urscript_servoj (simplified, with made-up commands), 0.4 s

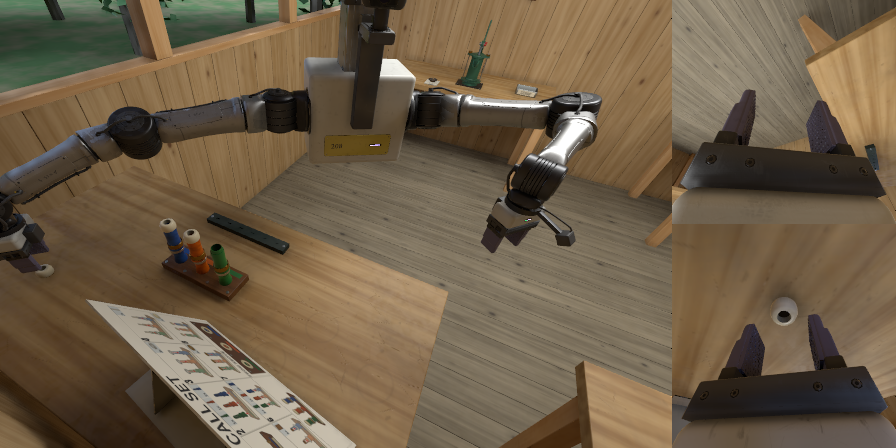R joints 92 78 -118 31 -67 78 -149, 329 -857 59, -1 1 -100, -99 -16 1, 52. L joints 111 47 -108 102 -76 85 -115, 523 246 199, 0 0 -100, 21 -98 0, 60. Torso joints 453. Base. Camera 963 -243 692, -72 16 -67, 16 98 6
right: servoj([1.6141, 1.3638, -2.0608, 0.5445, -1.1770, 1.3622, -2.6000])
right: rq_move(115)
left: servoj([1.9412, 0.8152, -1.8803, 1.7877, -1.3292, 1.4867, -2.0027])
left: rq_move(93)
set_torso([0.453])
set_base([0.000, 0.000, 0.0000])

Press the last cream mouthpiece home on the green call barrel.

right: servoj([1.3940, 1.2913, -2.0283, 0.4200, -1.0029, 1.2856, -2.6791])
right: rq_move(177)
left: servoj([1.9412, 0.8146, -1.8801, 1.7867, -1.3291, 1.4867, -2.0031])
set_base([0.000, 0.000, -0.0003])
